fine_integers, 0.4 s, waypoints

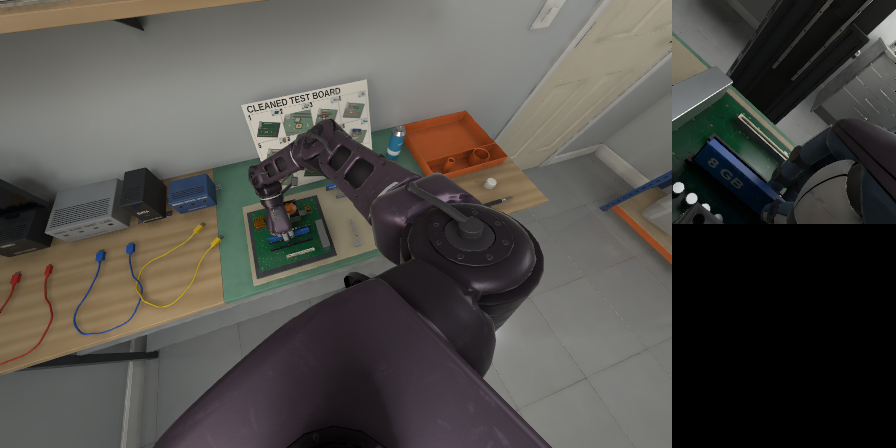R 432 -142 56, -4 1 -100, -92 39 4, 2, tips 12 32 104, 19 47 105, 3 47 106, -9 36 47, -18 35 43. Base. Head -42 62. Camera 101 -46 702, 35 -31 -88, -67 -74 0
43241,-14198,5570,17156,-25968,-500,175,1246,3237,10433,1917,4691,10519,349,4655,10562,-889,3606,4698,-1847,3521,4273,0,0,0,-7319,10774

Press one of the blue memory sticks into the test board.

43210,-14150,5840,17153,-25987,-487,1012,1256,2811,10362,1923,5066,10512,491,5160,10491,-907,3625,4682,-1812,3522,4311,2,0,5,-7311,10772
